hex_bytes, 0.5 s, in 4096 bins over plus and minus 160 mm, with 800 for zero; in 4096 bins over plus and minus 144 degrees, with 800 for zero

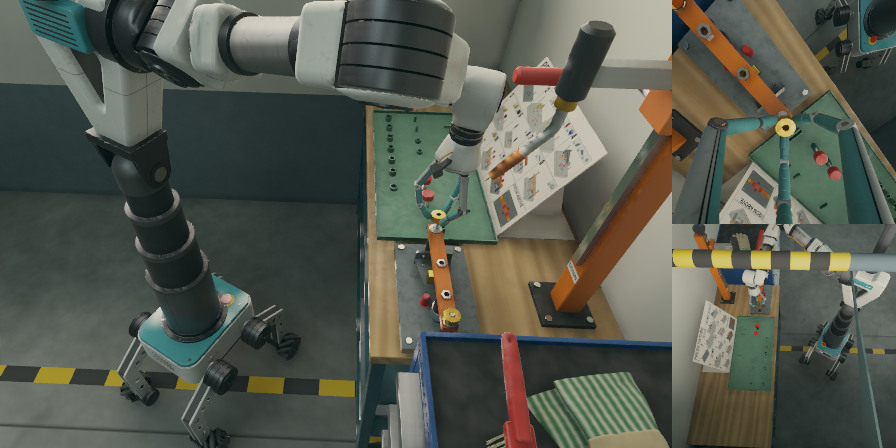R 232 670 663, -5 100 -1, -30 0 95, 25, tips 0 -17 197, 16 11 199, -17 10 198. Base. Camera 1583, 1 72 69, 100 -2 0

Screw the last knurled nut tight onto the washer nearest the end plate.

81A7DB80F7D57BC7F6E02800800800800800800800800800800800800
